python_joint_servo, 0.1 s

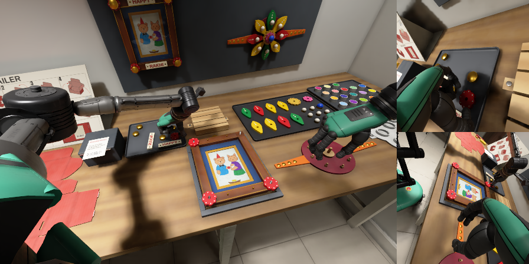R joints 97 30 -92 66 127 -80 -82, 545 -86 122, 0 0 -100, -40 92 0, 35, tips 15 22 124, 24 72 125, 7 72 125, -10 40 66, -21 39 60. L joints 87 60 -95 93 53 -96 126, 515 408 20, 0 0 -100, -2 -100 0, 27, tips 16 -18 107, 16 -76 108, 6 -44 72, -9 -40 65, -21 -39 59. Torso joints 226. Base. Head 30 35. Camera 140 44 483, 62 41 -67, 49 -87 -7
right.servo_j([1.691, 0.531, -1.606, 1.158, 2.209, -1.401, -1.432])
right.gripper.move(0.035)
right.move_thumb(0.015, 0.022, 0.124)
right.move_index(0.024, 0.072, 0.125)
right.move_middle(0.007, 0.072, 0.125)
right.move_ring(-0.010, 0.040, 0.066)
right.move_little(-0.021, 0.039, 0.060)
left.servo_j([1.511, 1.040, -1.662, 1.618, 0.923, -1.682, 2.191])
left.gripper.move(0.027)
left.move_thumb(0.016, -0.018, 0.107)
left.move_index(0.016, -0.076, 0.108)
left.move_middle(0.006, -0.044, 0.072)
left.move_ring(-0.009, -0.040, 0.065)
left.move_little(-0.021, -0.039, 0.059)
torso.move(0.226)
base.move(0.000, 0.000, 0.000)
head.move(0.522, 0.609)

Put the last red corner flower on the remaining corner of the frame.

right.move_thumb(0.015, 0.021, 0.124)
right.move_middle(0.006, 0.071, 0.125)
left.servo_j([1.484, 1.026, -1.666, 1.596, 0.913, -1.660, 2.206])
left.move_thumb(0.016, -0.019, 0.106)
left.move_index(0.016, -0.075, 0.108)
left.move_middle(0.006, -0.044, 0.075)
left.move_ring(-0.010, -0.040, 0.066)
left.move_little(-0.021, -0.040, 0.060)
head.move(0.522, 0.608)
